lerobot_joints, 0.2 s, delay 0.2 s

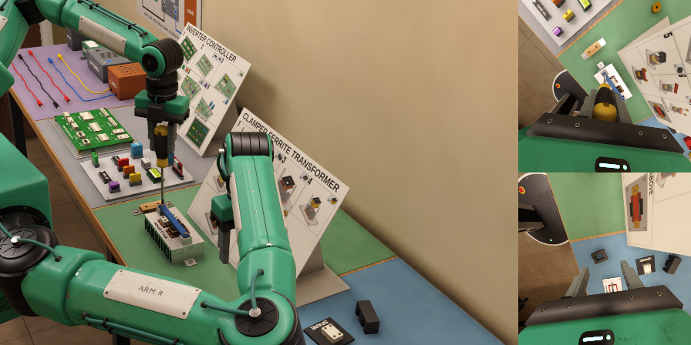R joints 106 68 -86 125 -73 102 -22, 438 -313 181, 0 1 -100, 99 -16 -1, 60. L joints 131 24 -113 105 126 -78 105, 501 60 221, -1 0 -100, 59 -81 -1, 31. Torso joints 499. Camera -213 -1099 922, 57 66 -49, 77 -63 6
{"right_j1.pos": 106.5, "right_j2.pos": 67.9, "right_j3.pos": -85.9, "right_j4.pos": 124.7, "right_j5.pos": -73.2, "right_j6.pos": 101.6, "right_j7.pos": -22.1, "right_grip.pos": 55, "left_j1.pos": 130.9, "left_j2.pos": 24.2, "left_j3.pos": -113.2, "left_j4.pos": 105.3, "left_j5.pos": 125.5, "left_j6.pos": -78.2, "left_j7.pos": 105.4, "left_grip.pos": 29, "t1.pos": 498.6}

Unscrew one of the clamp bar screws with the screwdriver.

{"right_j1.pos": 106.5, "right_j2.pos": 67.9, "right_j3.pos": -85.9, "right_j4.pos": 124.7, "right_j5.pos": -73.1, "right_j6.pos": 101.6, "right_j7.pos": -22.2, "right_grip.pos": 55, "left_j1.pos": 139.2, "left_j2.pos": 20.3, "left_j3.pos": -123.4, "left_j4.pos": 106.0, "left_j5.pos": 133.0, "left_j6.pos": -70.6, "left_j7.pos": 156.2, "left_grip.pos": 0, "t1.pos": 497.9}
